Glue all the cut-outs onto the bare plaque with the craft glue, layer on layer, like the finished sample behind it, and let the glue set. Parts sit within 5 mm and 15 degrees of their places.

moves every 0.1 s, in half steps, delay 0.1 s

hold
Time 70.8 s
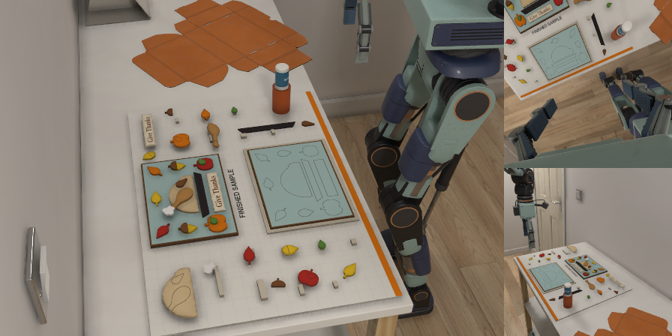C541 R551680552499600500496500600138e601561607

hold
hold
Re491500506
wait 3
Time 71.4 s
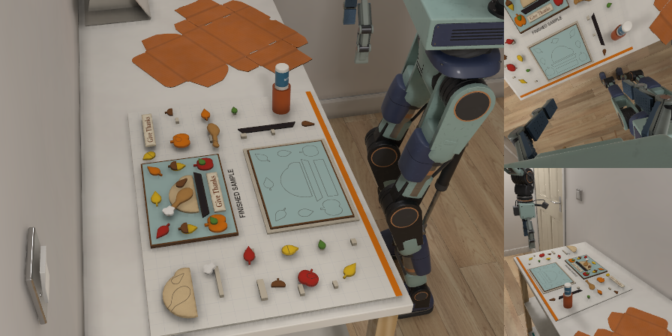C541 R551680552499600500496500600138e600561608

hold
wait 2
B500503501
B501507502
B501512503
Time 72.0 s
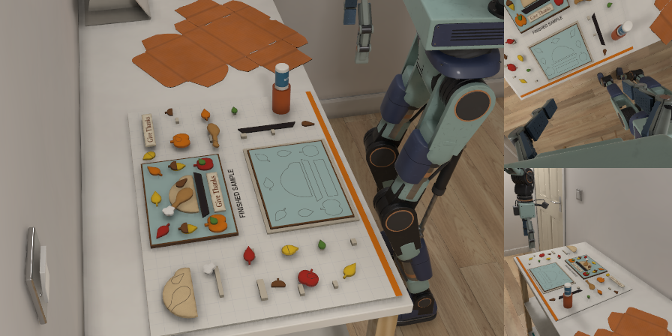C541 R551680551500600500495500600138e600561607

B501515504
B501518505
B501522506
B502526506
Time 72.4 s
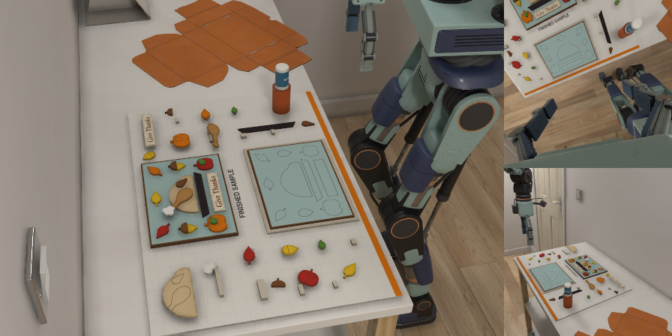C541 R552680542500600500494500600138e600561598

B502528507
B502530508
B502533509
B503535509
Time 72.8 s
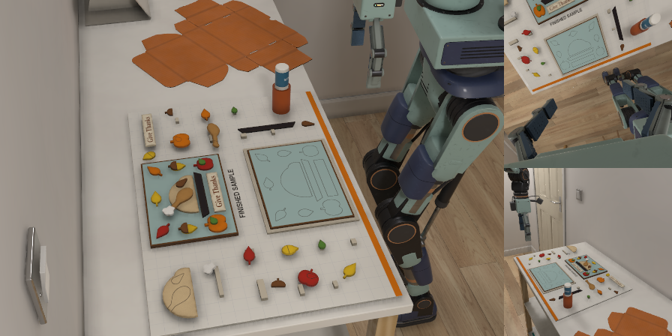C541 R554680529500600500492500600138e600561588

B503536509
B502537510
B502538510
B502538510
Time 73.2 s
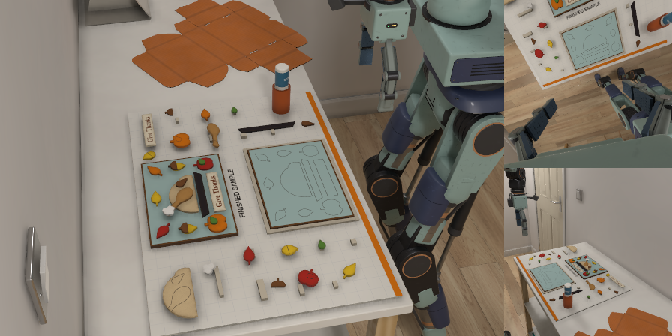C541 R556680511500600500489500599138e601561572

B503539510
B503538510
B503536510
B502535509
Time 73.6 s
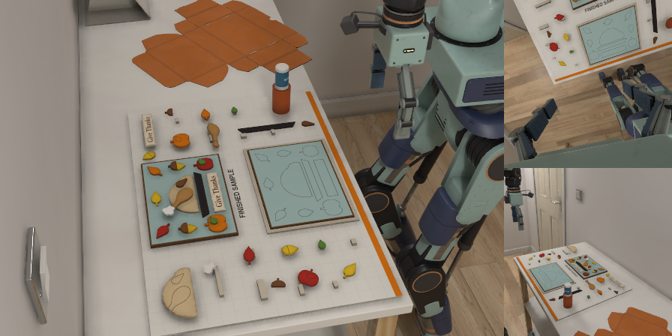C541 R559680492500600500486500599138e602561555

B502534509
B502532508
B502530508
B502526507
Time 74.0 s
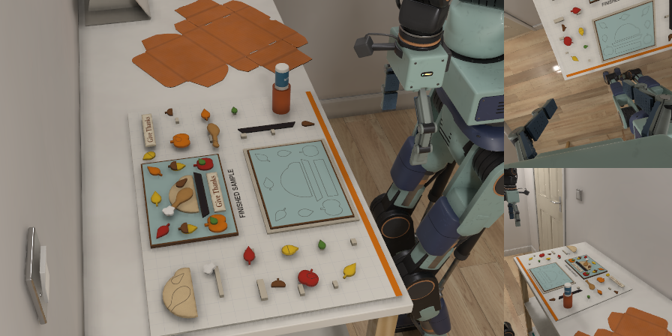C541 R563680476499600500483500599138e604561539

B502523506
B501520505
B501517504
B501514504
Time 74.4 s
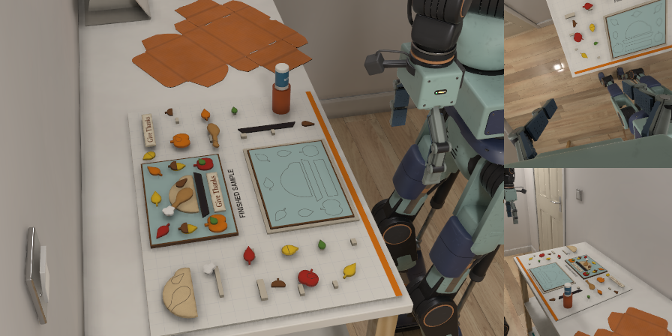C541 R565680465500600500481500598138e606561528

B501510503
B500505501
hold
hold
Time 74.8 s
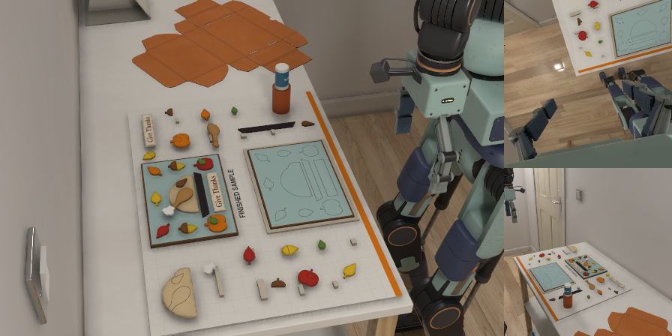C541 R566680461500600500481500598138e606561524

hold
hold
R498502507500500500460
R494504518500500500460
R484508541500500500460
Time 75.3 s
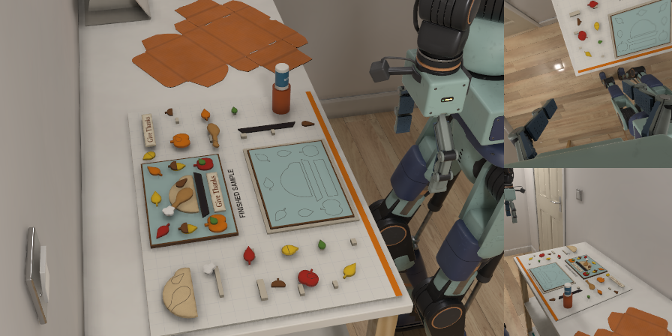C541 R566680462500600500481500598138e606561524

R474514567500500500460
R466520592499500498460
R463524603500500500460
R461526610500500500460
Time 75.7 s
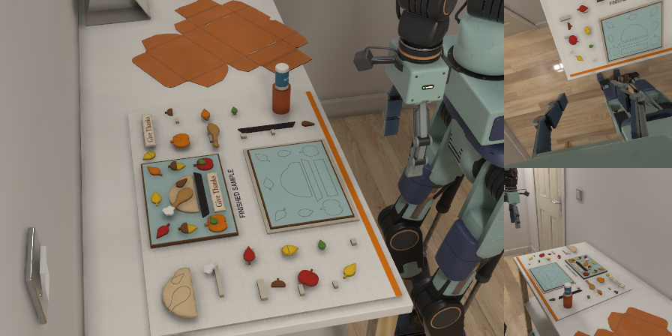C541 R561683476500600500481500598090e607560530

R461524610502500499470
R459524610
R458524608
R459524610
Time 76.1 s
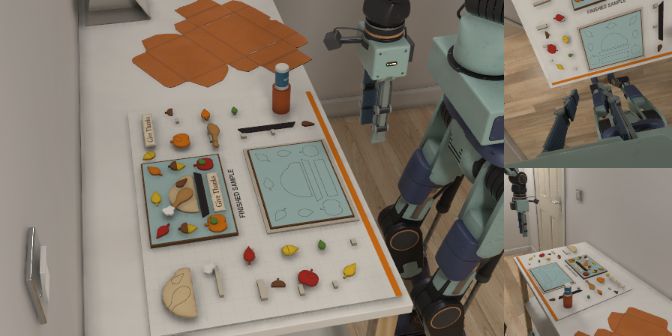C541 R552688500501600499481501598046e607559536

R457524611
R458526608
R458524608
R456524609501500502500
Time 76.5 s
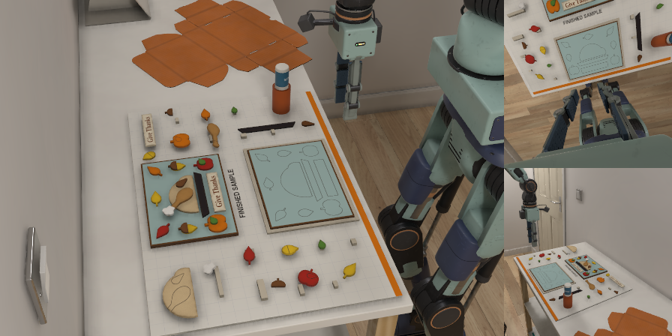C541 R543694524501600499481501598046e602560537

R456524609
R457526611
R454524609
R456524609
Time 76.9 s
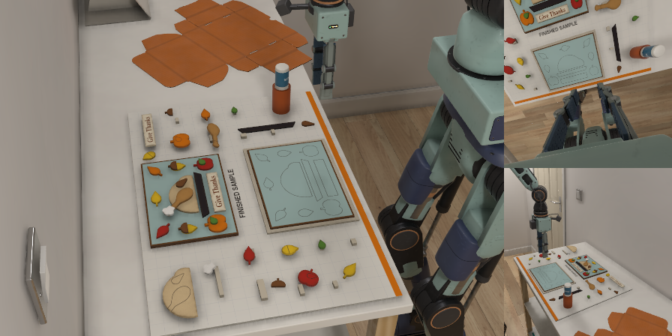C541 R534699548500600499481501598046e590562537

R457524611
R457524611
R458524608e434534532
R462522599
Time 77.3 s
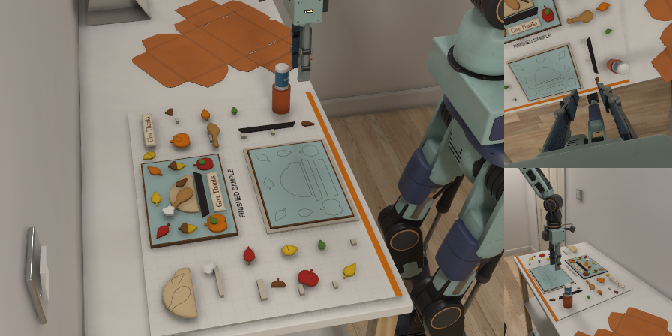C541 R525705573501600499481501598046e575569543

R467520585502502501500
R477516560
R486514533
R493512512
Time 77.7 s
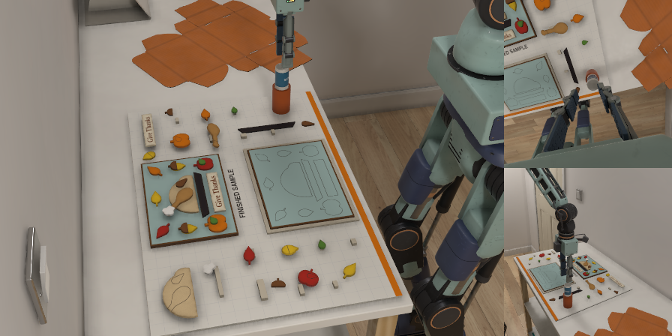C541 R518709591501600499482501598046e564576551

R499510502
R500506500
hold
hold
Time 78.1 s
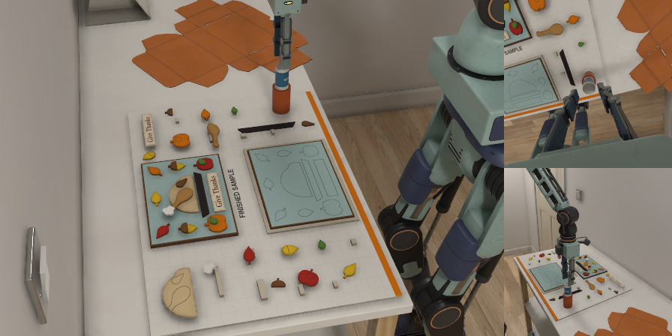C541 R517711593500600500481500598046e562577552

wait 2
R500506500
R500514500
R500530500
R501544502
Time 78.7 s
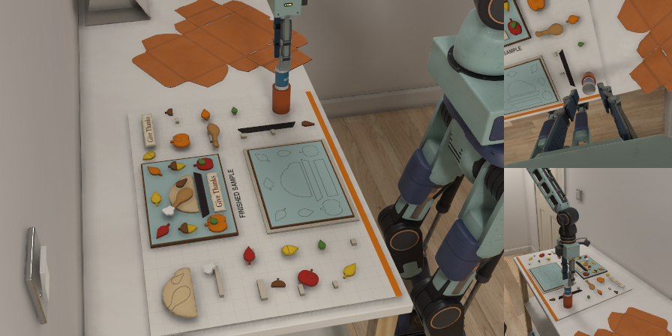C541 R517713593500600500482500598046e561578552

R499550502
R499548502
R501534502
R500518500
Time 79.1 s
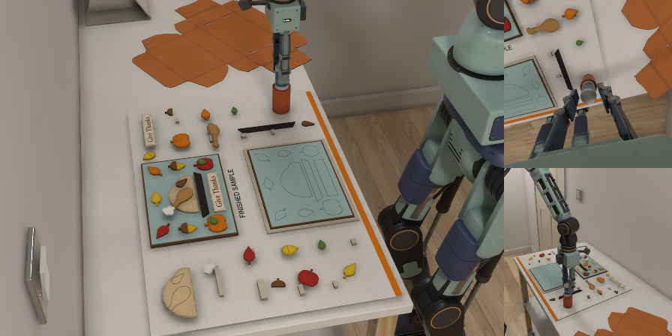C541 R517723593501600500482500598046e555583555

hold
hold
R500498500501500502480
hold
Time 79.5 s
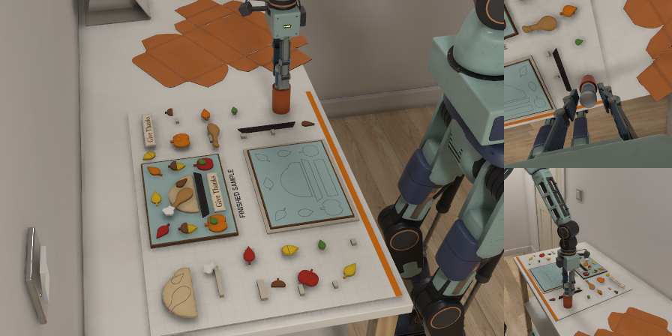C541 R517725593500600500481500598046e554584556

R500500500500500500500
hold
hold
hold
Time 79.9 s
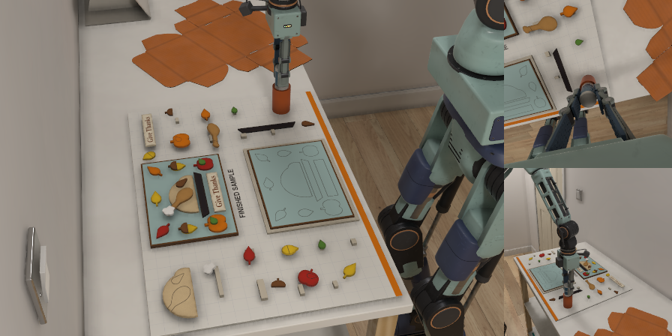C541 R517725593500600500481500598030e555584556

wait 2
R500494500
R500482500
R500458500
R500438500
R500430500
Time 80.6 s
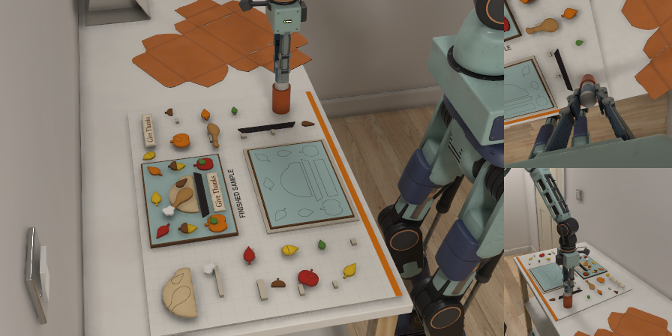C541 R517721593500600500482500598030e557581555

R501438498
R504460484
R510484468
R522500441e520484468
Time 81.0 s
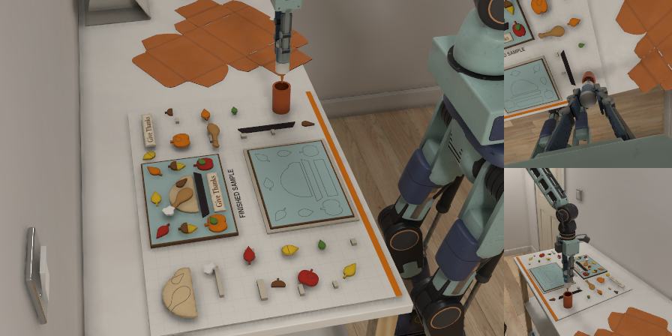C541 R518708592500600500481500598030e565575551

R531506415e526482458
R537510397e531480454
R540516392
R538530393
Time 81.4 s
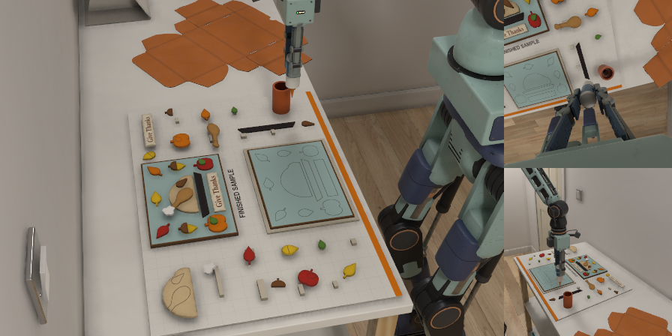C541 R525709572499600501482499598030e572570540

R536540402498500499500
R528544424
R518542450
R510530475
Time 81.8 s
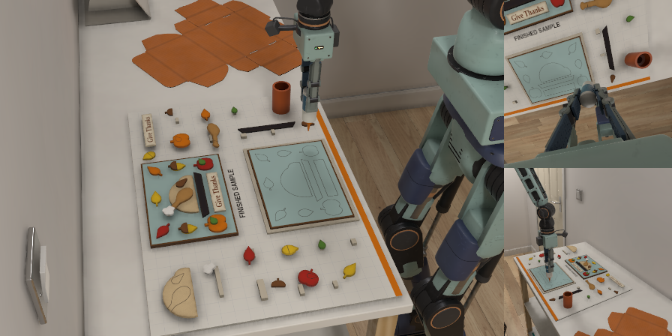C541 R531717554500600501482499598030e572571535

R502516493
R500504500
hold
hold
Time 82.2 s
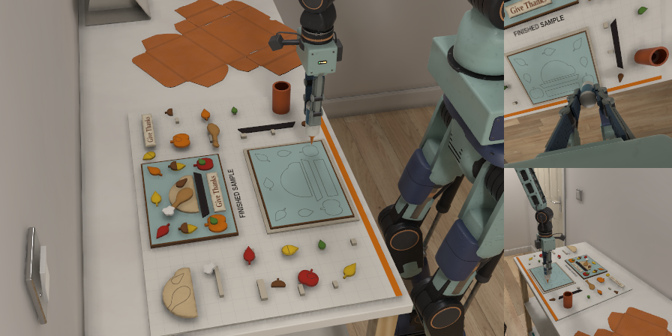C541 R532721551500600500482500598030e569572535

hold
hold
R498508501
R498518501
R498522499
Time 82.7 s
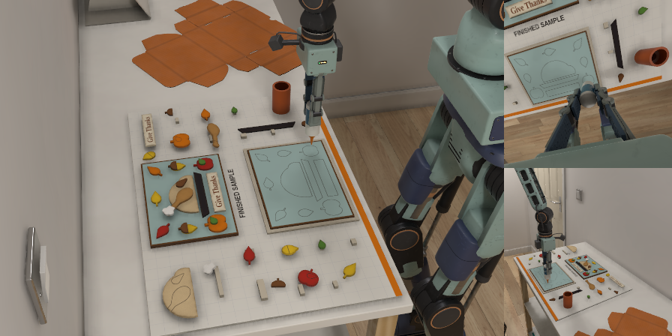C541 R532722551500600500482500598030e568573535

R500518500
R500506500
R503494495
R510486475
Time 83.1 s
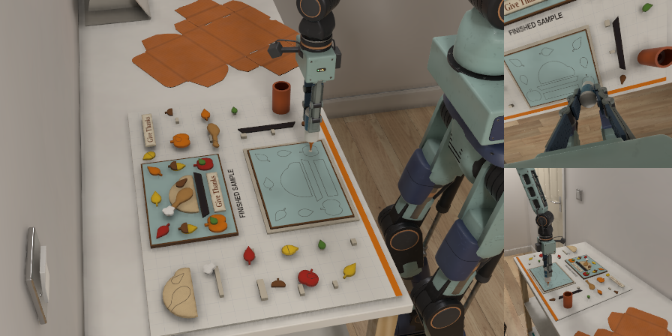C541 R532725551500600500482500598030e565575536

R519486454
R522498442
R521510445
R514514465
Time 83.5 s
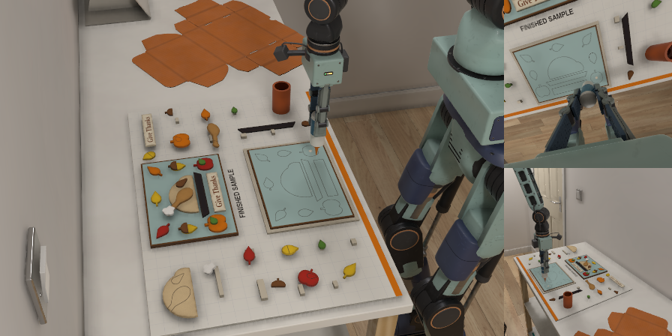C541 R535723542500600500482500598030e569573531

R505510488
R500502500
R496494501
R485486498
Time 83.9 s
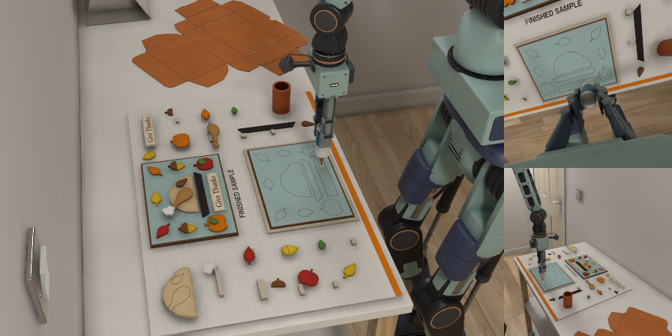C541 R537726538500600500482500598030e569574529

R472486497
R466498497
R468510496
R481512497
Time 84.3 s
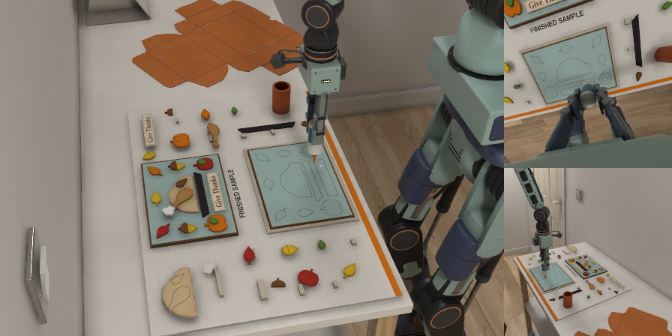C541 R532724537500600500481500598030e568574527

R496510499
R500502500
R499494498
R494486485
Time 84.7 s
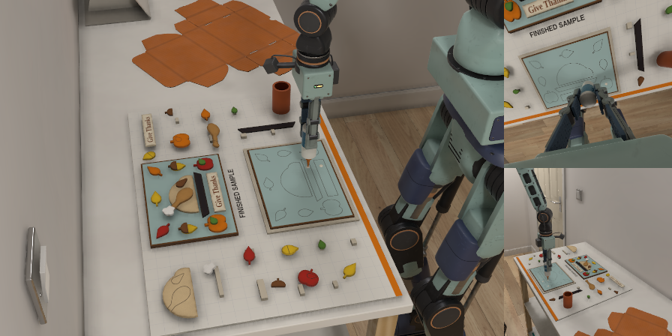C541 R529726537500600500482500598030e566576527

R489484468e516498467
R481490443e512506451
R476498426e505512449
R479508435e498516459
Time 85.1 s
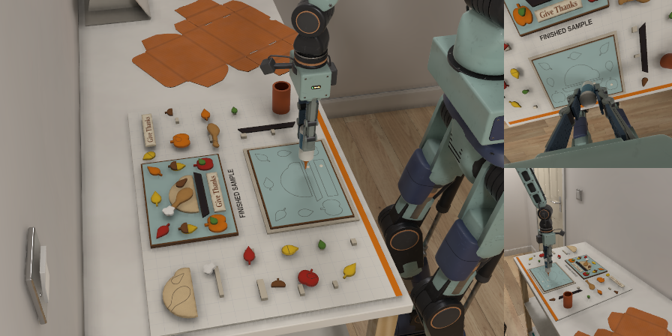C541 R527723530500600500482500598030e569576521

R487514458e491516475
R492512479e492510492
R498508494500500500500e494506500
R500504500
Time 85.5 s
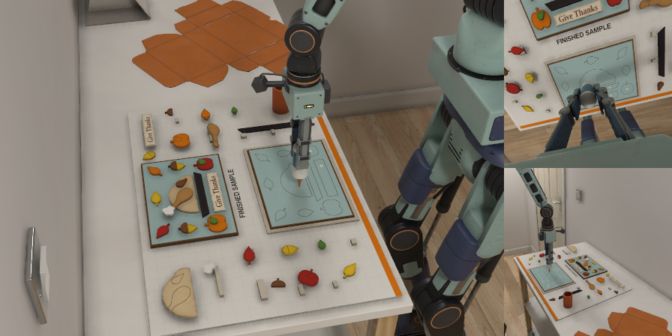C541 R523725520500600500481500598030e568579514

hold
hold
hold
R500496500
R504492499
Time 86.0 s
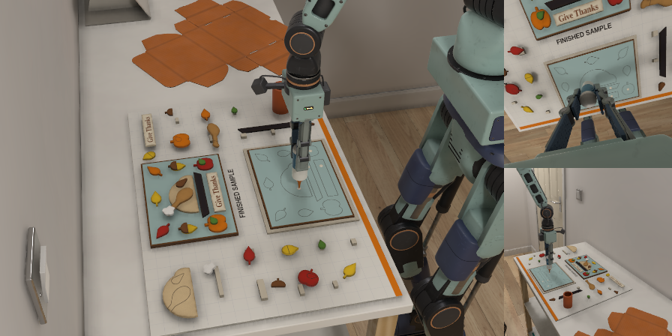C541 R523726520500600500481500598030e567579514

R520488497
R535486493
R543496491
R541510489
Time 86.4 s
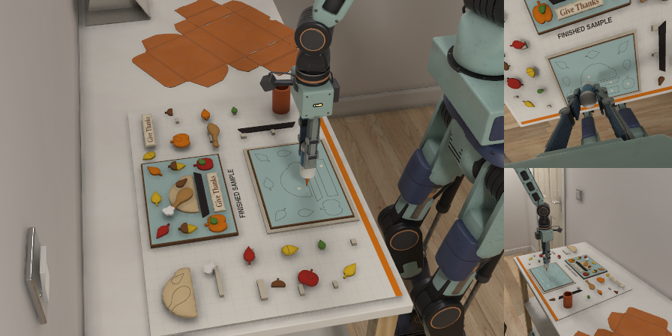C541 R529723518500600500482500598030e571576515

R525514493
R508510498
R500502500
R502494499
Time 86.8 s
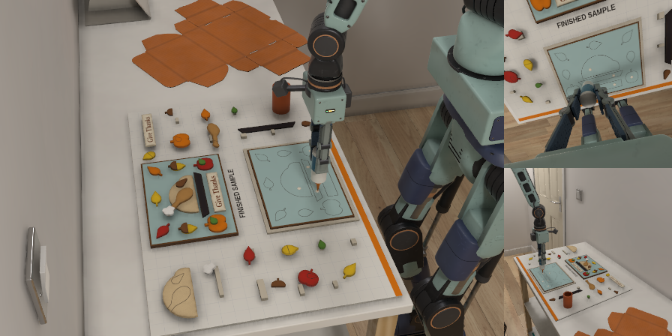C541 R533726517500600500481500598030e572576514

R514486505
R527486507
R533498508
R531510508
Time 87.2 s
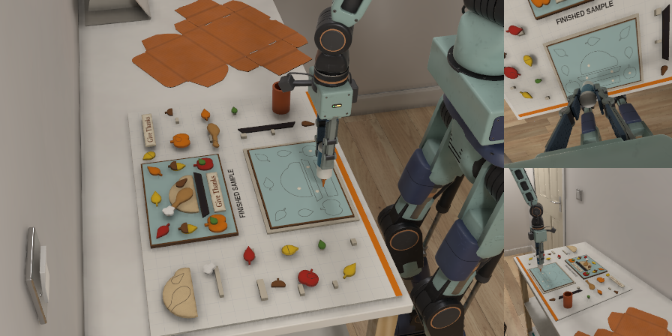C541 R537723518500600500481500598030e574574516

R518512506
R507508502
R502500499
R500492494
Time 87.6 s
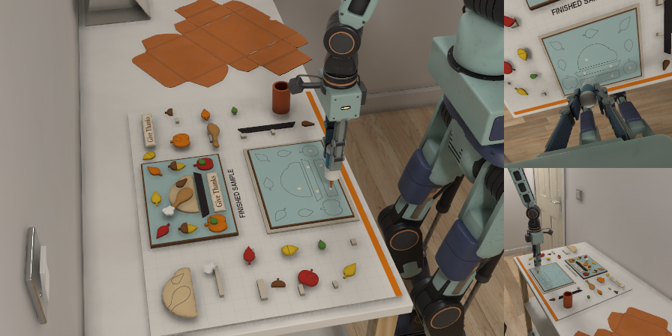C541 R540726519500600500481500598030e574574517

R499486473
R497488451
R498498438
R499510440
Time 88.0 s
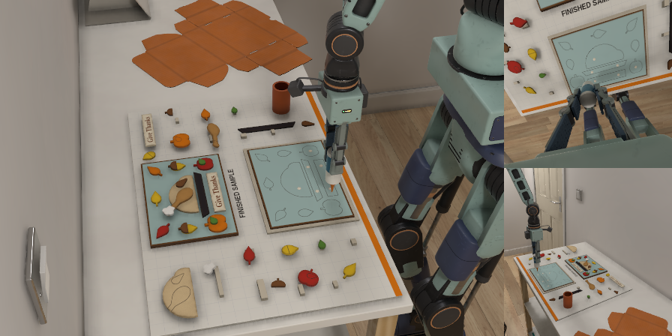C541 R540723512500600500481500598030e577573514

R499512465
R499510488
hold
R498496501
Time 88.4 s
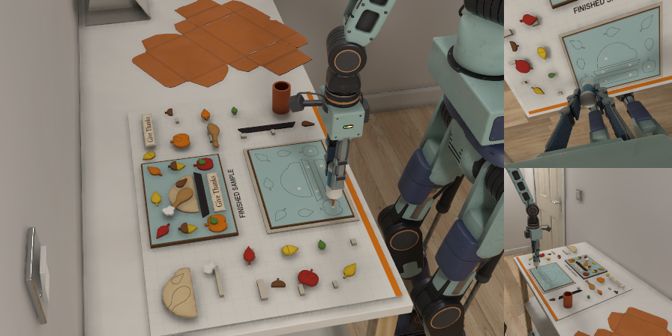C541 R540726505500600500481500598030e577575508

R489488497
R475484492
R453488487
R436498484e480522478
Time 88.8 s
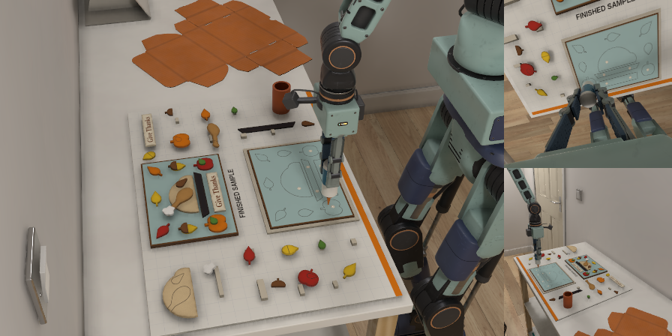C541 R536723504500600500481500598030e578575508

R445508486
R466514490
R484512496
R494508500
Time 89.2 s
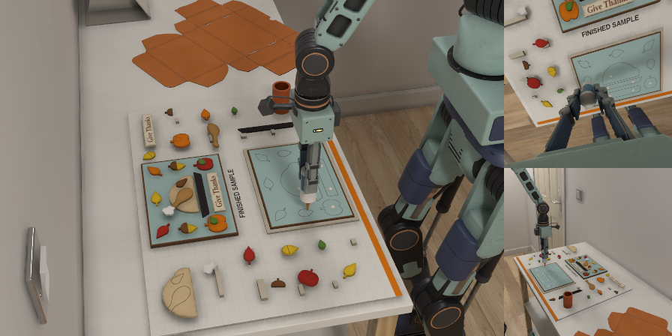C541 R526725502500600500481500598030e573580504

hold
hold
hold
R500496500
R496490499
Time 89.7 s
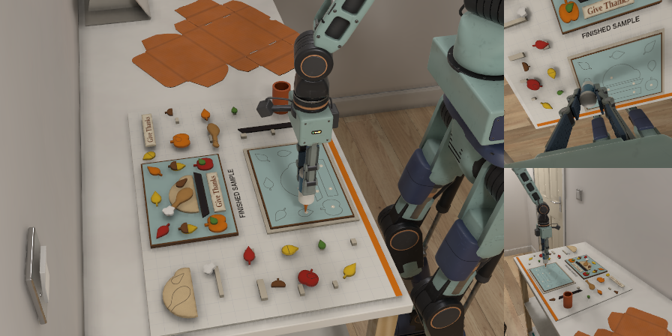C541 R526726502500600500481500598030e572581504

R477486498
R455486495
R443498494
R445510496
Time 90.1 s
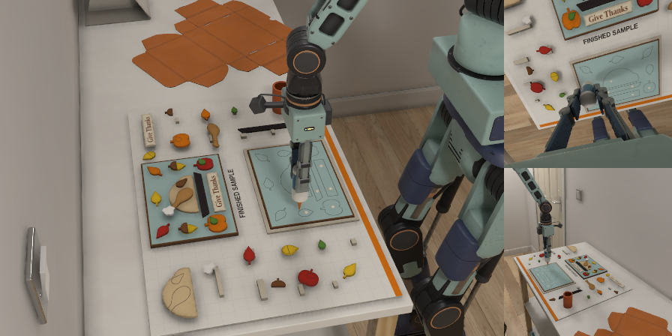C541 R521723501500600500481500598030e572581504

R468514498
R489510499
R498500501
R499494504
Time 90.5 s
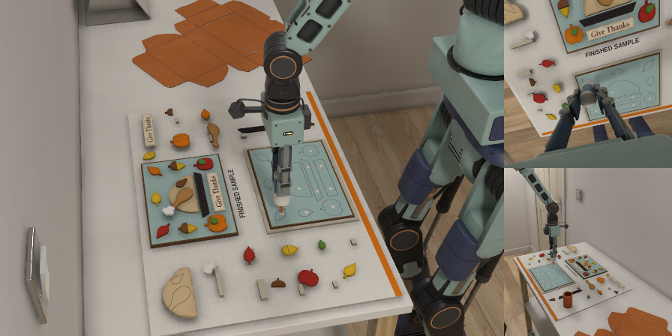C541 R513725500500600500481500598030e567585503

R493488522
R489486546
R483490575
R478496591
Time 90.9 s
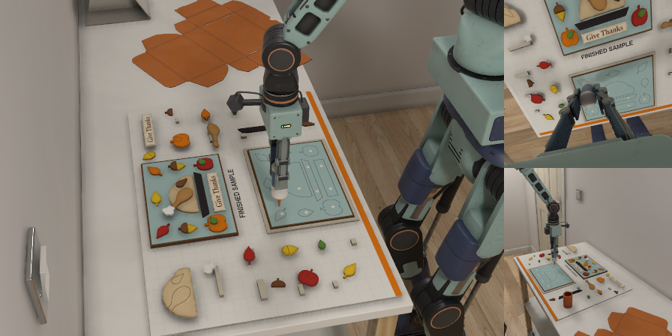C541 R512723505500600500481500598030e566584506

R478506582
R485512560
R494514531
R498510509
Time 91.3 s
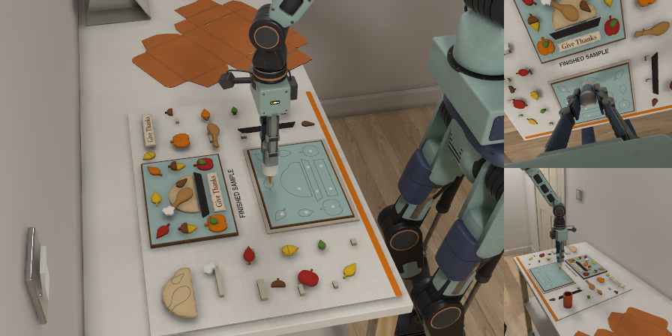C541 R508724522500600500482500598030e561584515

R500502500
R502494499
R512488507
R525484516e518482506
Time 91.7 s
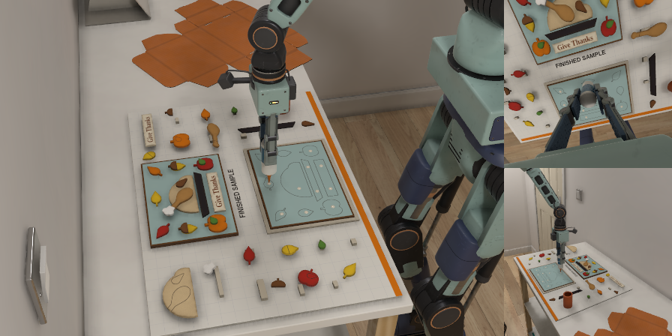C541 R508725524500600500481500598030e560584516

R547490529e523476515
R562498538e521474525
R552506534e510484524
R535512522e500496515
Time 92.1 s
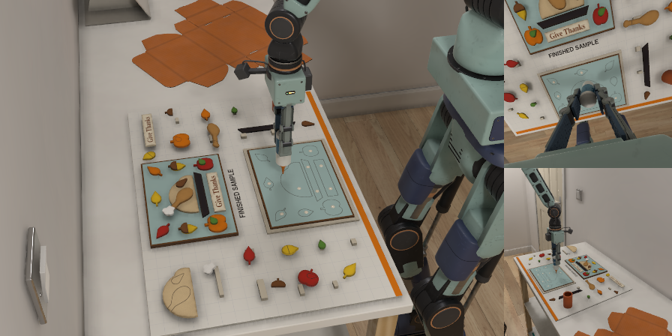C541 R517723529499600500481500598030e564579519

R517514510e495504505
R505510503e494504500
R500500500e498500499
R496492501e504496501
